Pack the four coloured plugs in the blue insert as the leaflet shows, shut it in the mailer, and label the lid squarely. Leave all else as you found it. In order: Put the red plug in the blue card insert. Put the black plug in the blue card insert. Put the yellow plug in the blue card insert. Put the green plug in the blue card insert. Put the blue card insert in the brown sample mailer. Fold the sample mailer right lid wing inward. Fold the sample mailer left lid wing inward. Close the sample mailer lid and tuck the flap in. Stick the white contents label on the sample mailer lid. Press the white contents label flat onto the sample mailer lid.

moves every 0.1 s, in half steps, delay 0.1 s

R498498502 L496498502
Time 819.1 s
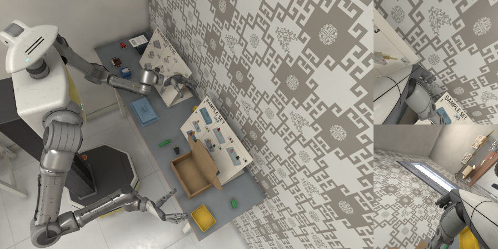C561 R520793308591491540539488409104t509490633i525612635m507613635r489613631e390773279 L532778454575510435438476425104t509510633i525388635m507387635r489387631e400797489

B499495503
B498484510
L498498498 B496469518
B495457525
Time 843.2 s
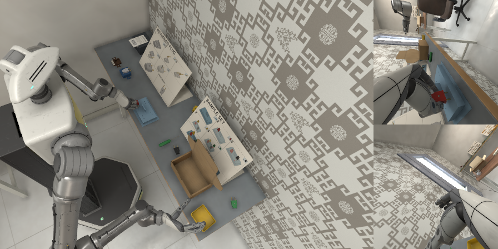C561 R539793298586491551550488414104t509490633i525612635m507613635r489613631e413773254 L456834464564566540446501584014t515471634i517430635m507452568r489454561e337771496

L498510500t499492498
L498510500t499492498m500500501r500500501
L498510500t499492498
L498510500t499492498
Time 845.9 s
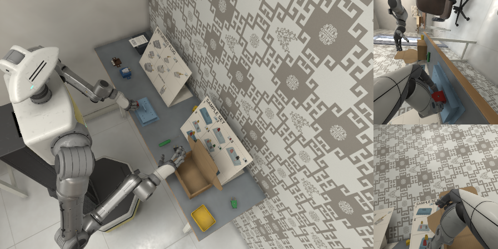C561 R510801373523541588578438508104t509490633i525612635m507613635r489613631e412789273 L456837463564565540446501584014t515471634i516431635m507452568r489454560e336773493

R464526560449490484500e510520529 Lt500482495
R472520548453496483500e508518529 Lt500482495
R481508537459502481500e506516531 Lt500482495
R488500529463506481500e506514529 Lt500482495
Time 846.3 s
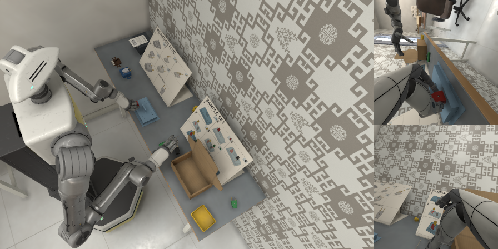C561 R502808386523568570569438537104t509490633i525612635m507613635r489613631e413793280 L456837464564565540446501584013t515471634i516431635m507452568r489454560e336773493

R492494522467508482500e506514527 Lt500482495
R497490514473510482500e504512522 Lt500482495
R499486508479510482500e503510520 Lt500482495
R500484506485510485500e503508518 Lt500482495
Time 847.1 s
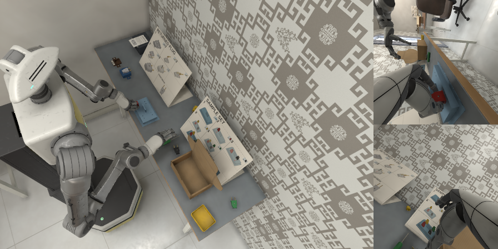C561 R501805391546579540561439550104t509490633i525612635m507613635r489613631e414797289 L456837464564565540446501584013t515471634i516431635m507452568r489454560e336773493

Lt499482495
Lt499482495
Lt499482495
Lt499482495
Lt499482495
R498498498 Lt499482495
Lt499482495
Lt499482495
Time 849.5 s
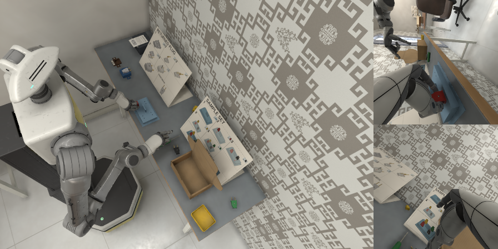C561 R501805391547579539561439550071t509490633i517608636m507547580r489543571e414797289 L456837463564566540446501584013t515471634i516431635m507452568r489454560e336773493

Lt499482495
Lt499482495
Lt499482495
Lt499482495
R500500498t500504501i499501500 Lt499486496i502512496
R504504500496504502500t501507501i499498500 L500502498t500495499i501504499
R508510503490508503500t502510501i500494500 L500504500t500501500i500499500
R513520509481512507500t502510500i500491500
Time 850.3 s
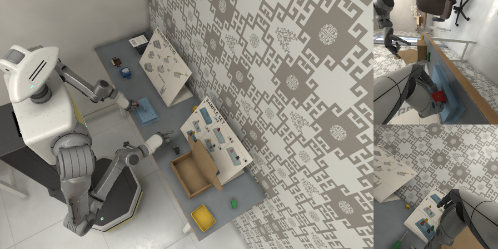C561 R502806391547580536563440550065t510495634i516606636m507547580r489543571e414798290 L456837463564565540446501584015t515472634i517430635m507452568r489454560e337773493

R521528516475518510500t501509500i500490500 L500500500t500501500
R526538522465524513500t500502500i500498500e550530580 L500492498t500501500i500499500
R530546524459528517500t501517500i501483500m500500497r500500498e580528588 L496484496t500503500i500498500
R534548527455530519500t500501500i500500499m500500499r500500501e608522588 L492472495t499506500i500492500m500501504r500501503
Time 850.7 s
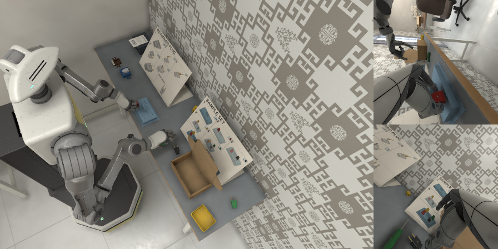C561 R507813394544589512574456551052t511504634i516597636m507547580r489543571e420802301 L456836464564566540446501584017t515474634i516428636m507452568r489454560e337773493

R536550527455532519500t500501499i500499499m500500501r500500501e624510589 L490458493t499508500i500490500m500502507r500502506
R536550525455532519500t499496499m500500502e622500593 L494446494t498510500i500488500m499501509r500502508
R536550523455530519500m500500501e609490596 L498440496t498510500i500489500m499500507r500502507
R531542520461526517500e588484591 L506442502t498511500i500489500m499499505r500501505
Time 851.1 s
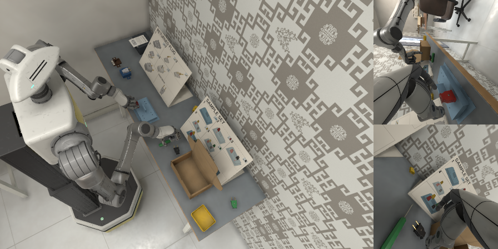C561 R514824398531591474589482542046t512508634i516593635m507547580r489543571e444805319 L455827463564566540446501584032t513483634i516416636m507454576r489456567e336768498

R525534516469522514500e556484578 L514450507i500492500
R517524509477516510500 L520464507t499504500m500500502
R512514505485510507500 L520478507t500501500
R504506500 L512490503
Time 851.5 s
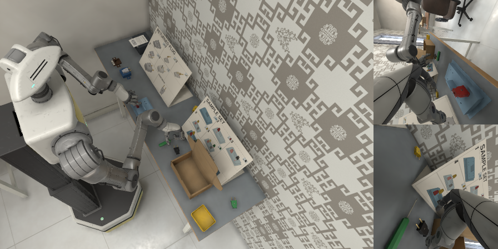C561 R518831401517585451595499531046t512508634i516593635m507547580r489543571e457802335 L458819465564566540446501584046t512492634i516407636m506453580r489457571e340762505

hold
hold
L498498498
R500500498t500501500i500498500
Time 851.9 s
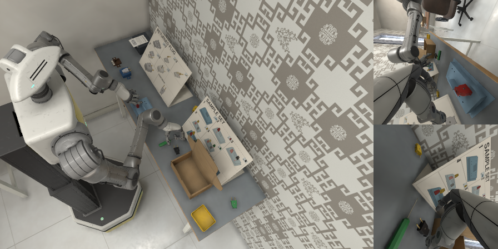C561 R519832401516585450595500530046t512508634i516593635m507547580r489543571e457802338 L459818465564566540446501584046t512492634i516407636m506453580r489457571e342761506

R500504496500502500500t501504500i500494500
R503512490500504500500
R503522482500506500500t501504500i500495500
R506530476500508500500t501504500i500495500
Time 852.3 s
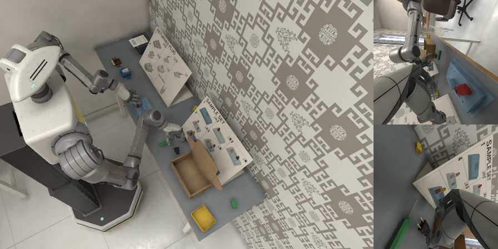C561 R519834400515585449596500528040t512512634i516588635m507547580r489543571e457802338 L459818466564566540446501584046t512492634i516407636m506453580r489457571e342761506

R506534472500510500500i500495500
R506534472500510500500i500495500
R504528476t500502500i500496500
R503520484502504498500t500502500i500496500
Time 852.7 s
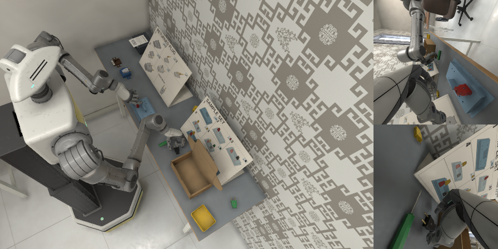C561 R520841395511585448598500522033t513515634i516582635m507547580r489543571e455803336 L459818465564566540446501584046t512492634i516407636m506453580r489457571e342761506

R501512488502504498500t501503500i500496500
R501506492t501503500i500496500
Rt501504500i500496500
Rt501504500i500496500
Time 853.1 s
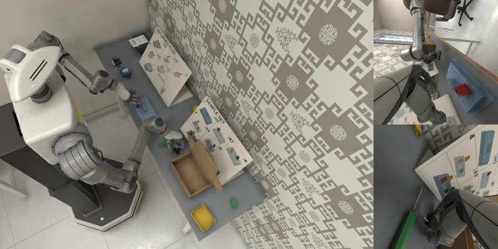C561 R521843393511585448598499520028t513518634i517578635m507547580r489543571e455803334 L459818465564566540446501584046t512492634i516407636m506453580r489457571e342761506

Rt501504500i500496500
Rt501504500i500496500
Ri499496500
Rt500503501i499496500
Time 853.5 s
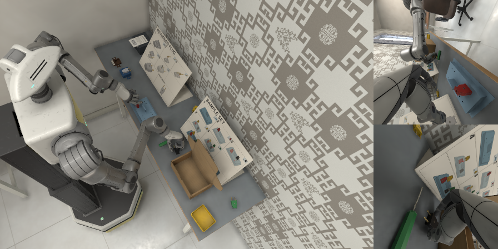C561 R521843393511585448598499520021t514523634i517573635m507547580r489543571e455803334 L459818465564566540446501584046t512492634i516407636m506453580r489457571e342761506

Rt501503501i500495500
Rt501504500i501495500
Rt501506500i501495500
Rt500505499i500496499
Rt501511498i501490497m500500497r500500497
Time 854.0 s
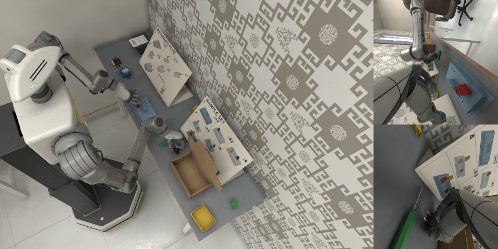C561 R521843393511585448598499520016t514526634i517569636m507547580r489543571e455803334 L459818465564566540446501584046t512492634i516407636m506453580r489457571e342761506

Rt501517495i502484494
Rt502518495i503483494m500500496r500500497
Rt502519495i503482494m500500497r500500497
Rt502519495m500500497r500500497
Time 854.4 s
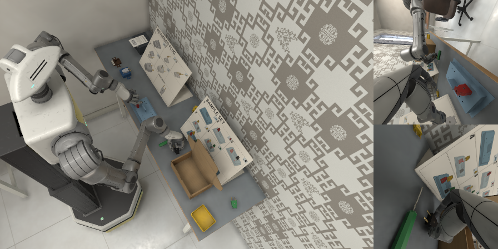C561 R521843393511585448598499520014t515527634i517568635m507547577r489543569e455803334 L459818465564566540446501584046t512492634i516407636m506453580r489457571e342761506

R498492498t502518495m500500497r500500497
R498484500t502518495m500500497r500501497
R491478509500494500500t502518495m500500497r500501497
R482474525500484500500t502518495m500500497r500501497
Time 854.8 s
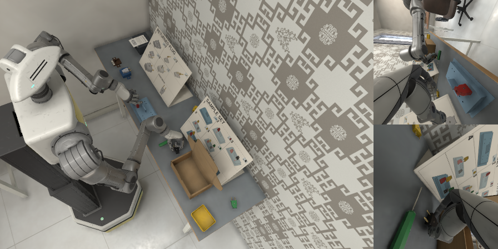C561 R520842393511585448598499520014t515528634i517568635m507547573r489544565e455803334 L459818465564566540446501584046t512492634i516407636m506453580r489457571e342761506

R466474548500472500500t502518495m500500497r500501497e506498504
R453478569500460500500t502518495m500500497e505498508
R444486586500450500500t502518495m500501497r500501499e505498512
R437492598500444502500t502518495r500502499e505498516
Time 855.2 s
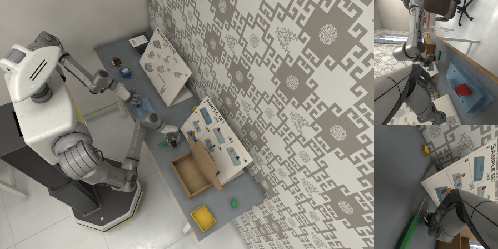C561 R515837403521585451592499538014t515528634i517568635m507548570r489545561e455803335 L459818465564566540446501584046t512492634i516407636m506453580r489457571e342761506

R437500594500444502500t502518495e507496517
R444508584500450502500t502518495e507496515
R457516563502462500500t502518495e507496511
R469522542502474502500t502518495
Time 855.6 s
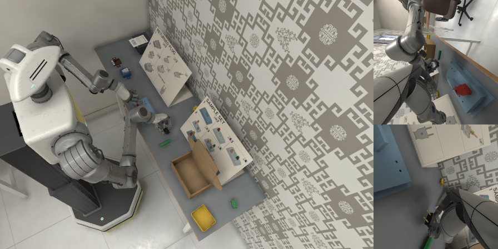C561 R503837423537584461571501570014t515528634i517568635m507548568r489547560e456802339 L459818466564566540446501584046t512492634i516407636m506453580r489457571e342761506

R484524521502486502500t502518495
R493522508t502518496
R498516500502498500500t502518496
R498510496t502518495
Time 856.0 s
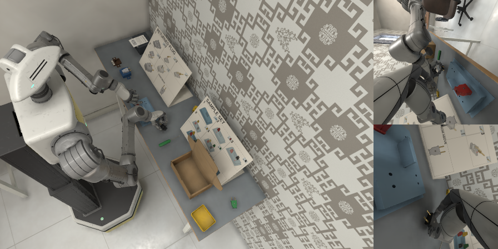C561 R499842430541585466562501578014t515528634i517568635m507548568r489547560e456802340 L459818465564566540446501584046t512492634i516407636m506453580r489457571e342761506

Rt502518495
Rt502518495
R500498498t502518495
Rt502518495
Rt501514497i502487496
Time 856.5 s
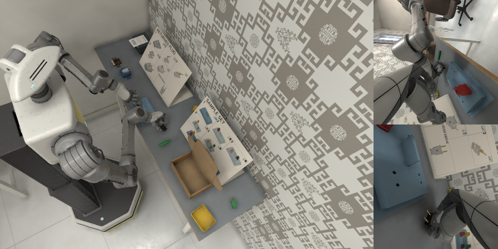C561 R499843429542585467562500579014t515528634i517568635m507548568r489547560e456802339 L459818465564566540446501584046t512492634i516407636m506453580r489457571e342761506

Rt500505499i500495499
R500498498502500502500t500499500i500501500
hold
R500498496502500502500t500499500
R500498496505500508500i500501500
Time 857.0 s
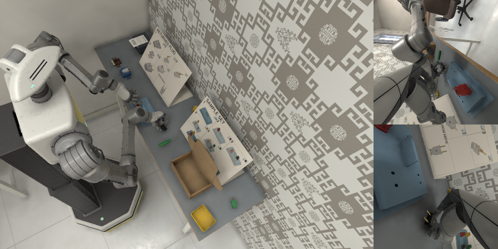C561 R499843430541585467562500579017t515526634i516570636m507548568r489547560e456802339 L459818465564566540446501584046t512492634i516407636m506453580r489457571e342761506

R500496496511500515500t500497500i500503500
R505494492518502525500t499494500i500509500m500499503r500498503
R507494492524502532500t499492500i500511500m500499506r500497507e523498466
R509496491529502538500t499495500m500500506r500497507e550490453
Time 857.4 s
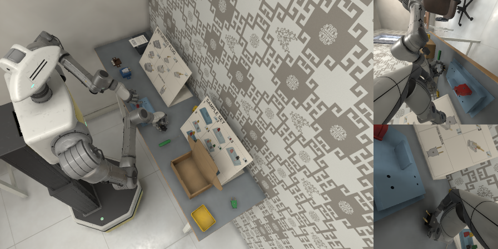C561 R499843429531591474562501578022t514523634i517574636m507548568r489547561e456802336 L459818466564566540446501584046t512492634i516407636m506453580r489457571e342761506

R509496491531502542500t500499500m500500507r500499507e550488449
R509496491531502544500m500500506e529490454
R509496491533502545500m500499505r500500503
R507498490533502545500t500501500
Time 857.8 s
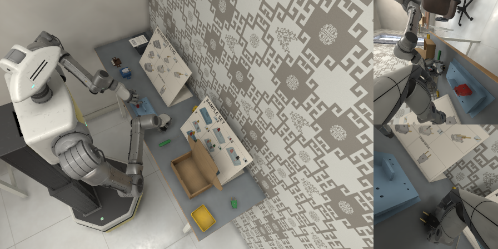C561 R500843429502600494563503578030t513519634i516582636m507547577r489544570e464800327 L460818465564566540446501584046t512492634i516407636m506453580r489457571e342761506

R507498490533502545500
R509500491531502542500r500500501
R509502491531502542500
R509504491531504544500
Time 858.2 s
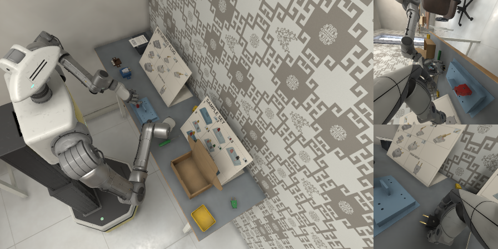C561 R500843429471594517562505578029t513520634i516582636m507547580r489544571e467799318 L459818465564565540446501584046t512492634i516407636m506453580r489457571e342761506

R507504490531504542500
R507506490527502538500
R505504492524502532500
R504502494516502523500
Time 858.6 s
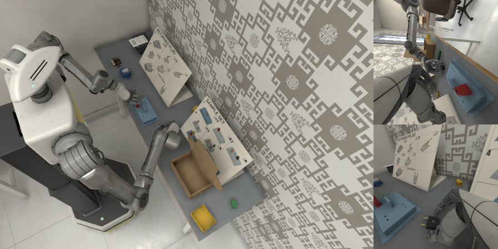C561 R500843428446576536562507578028t513520634i516582636m507547580r489544571e471797313 L459818465564566540446501584046t512492634i516407636m506453580r489457571e342761506

R502502496511502515500
R500500496506500506500
hold
R498498498
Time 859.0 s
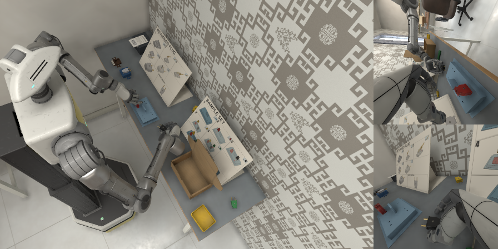C561 R501843428438565543562508578028t513520634i516582636m507547580r489544571e473795311 L460818465564566540446501584046t512492634i516407636m506453580r489457571e342761506

R498500498500500500500
Rt501502500i500498500
Rt501505500i500495500
R500500498498498498500i500495500
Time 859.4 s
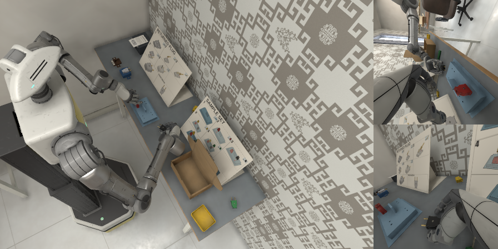C561 R501843428437565543562508578027t514521634i517581636m507547580r489544571e473795311 L459818465564566540446501584046t512492634i516407636m506453580r489457571e342761506

R500500498500496500500t501505500i500494500
Rt501504500i500494500
Rt501504500i500494500
R500500498500498500500t501504500i500494500
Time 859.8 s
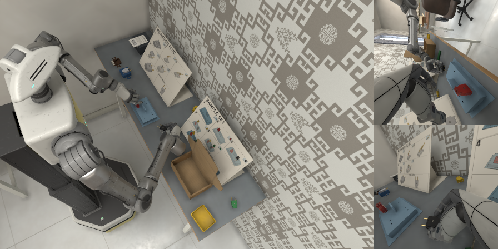C561 R501844428437565542560508579017t515526634i517574636m507547580r489544571e474795311 L459818465564566540446501584046t512492634i516407636m506453580r489457571e342761506

Rt501504500i500494500
Rt500501499i500497499
Rt501507498i501492497m500500499r500500499
Rt501514496i502486495m500500497r500500497
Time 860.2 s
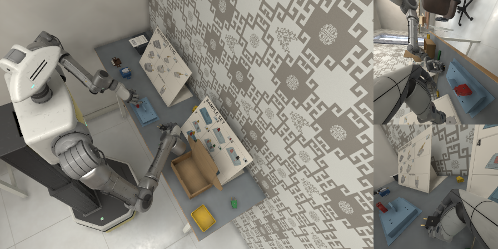C561 R501844428436565541560508580015t515527634i517570636m507547580r489544571e474795312 L459818465564566540446501584046t512492634i516407636m506453580r489457571e342761506

Rt501518495i502484495m500500496
Rt501518495r500500497
Rt501517496m500500497r500500497
Rt501517496m500500497r500500497
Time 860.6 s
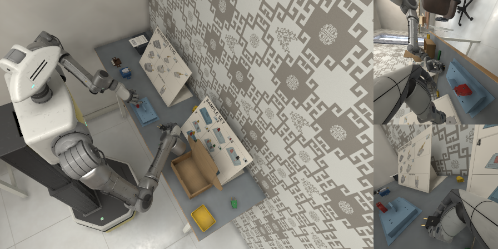C561 R501844428436565541560508580013t515529634i516569635m507547576r489544568e474795312 L459818465564566540446501584046t512492634i516407636m506453580r489457571e342761506

Rt501517496m500500497r500500497
Rt501516496m500500497r500501497
R500496498t501516496m500500497r500501497 L500498500
R500492498t501516496m500500497r500501497 L501498508
R498484498500500498500t501516496m500500497r500501497 L505498518
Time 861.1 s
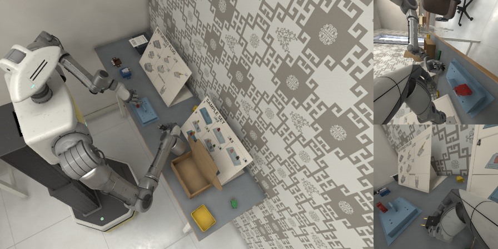C561 R501844428436565541560508580013t515529634i516569635m507547571r489545563e474795312 L460818466564566540446501584046t512492634i516407636m506453580r489457571e342761506

R492476499501496492500t501516495m500501498 L509498535
R486468503499492486500t501516495r500501499 L513496547
R477464506498486474500t501516496m500501499 L514496553
R467464512497480462500t501516496i503484495 L514496551
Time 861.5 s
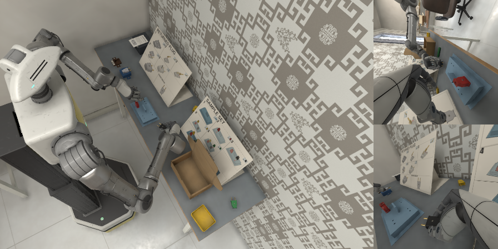C561 R500839428439569539558505581013t515529634i516569635m507548568r489546561e475794310 L461818473564566540446501584046t512492634i516407636m506453580r489457571e342758508

R457468515498474452500t501516496 L511496541
R451472516496470446500t501516496 L508496527
R449474514496468444500t500516496 L503498512
R449476514496468444500t500516496
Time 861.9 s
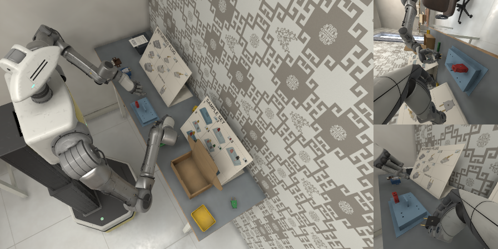C561 R493834431459587528542491590013t515529634i517569635m507548568r489546561e474795311 L464817482564566540446501584046t512492634i516407636m506453580r489457571e343754510

R449478514496468444500t500516496
R449480514496468444500t500516496
R447480514496468442500t500516496
R447480512496468442500t500516496
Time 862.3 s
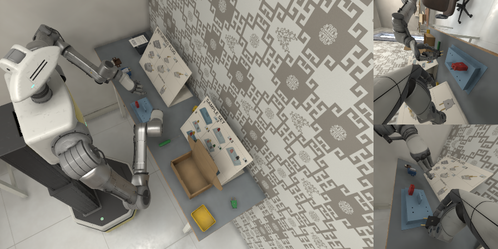C561 R484830434493598519514482597013t515529634i517569635m507548568r489546561e472796314 L464817482564566540446501584046t512492634i516407636m506453580r489457571e343754511

R447480512496468444500t501516496
R449482512496468444500t501516496
R449484512496468444500t501516496
R451488510496470446500t501516496
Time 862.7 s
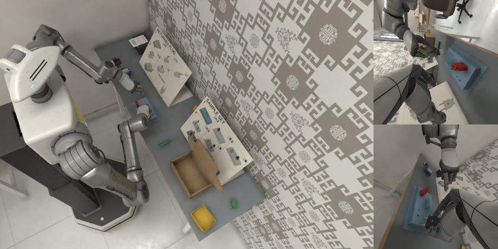C561 R474826437530593519483486598013t515529634i517569635m507548568r489546561e471797318 L464817482564566540446501584046t512492634i516407636m506453580r489457571e343754511

R459498507497474454500t501516496
R468508506499480464500t501516496
R480520503498486476500t501516496
R488526499499492488500t501516496
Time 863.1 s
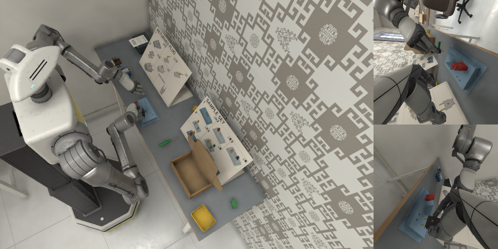C561 R467825440556579525462497593013t515529634i517569635m507548568r489546561e470798322 L464817482564566540446501584046t512492634i516407636m506453580r489457571e343754511

R494524498500496496500t501516496
R498516498t501516496
R500508498500500500500t501516496
Rt501516496
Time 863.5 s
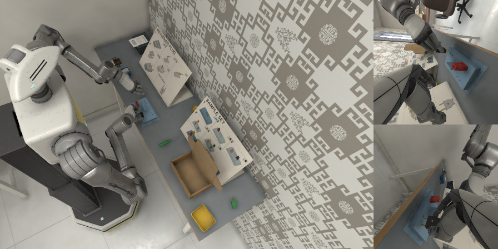C561 R465829440560576527459500591013t515529634i517569635m507548568r489546561e468799321 L464817482564566540446501584046t512492634i516407636m506453580r489457571e343754511

Rt501516496
Rt501516495
Rt501516495
Rt501516496
Rt501516496
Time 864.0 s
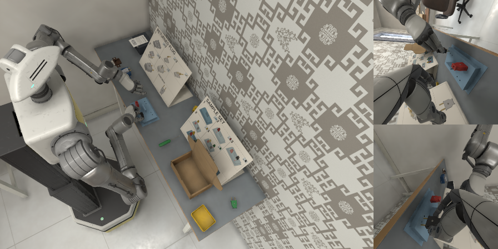C561 R465830440560576527459500591013t515529634i517569635m507548568r489546561e468799321 L464817482564566540446501584046t512492634i516407636m506453580r489457571e343754511

Rt501516496 L500498496
Rt501516496
Rt501516496
Rt501516496
Rt501516496
Rt501516496
R500500504502500502500t501516496
R499502508502500504500t501516496
R499502508502502504500t501516496
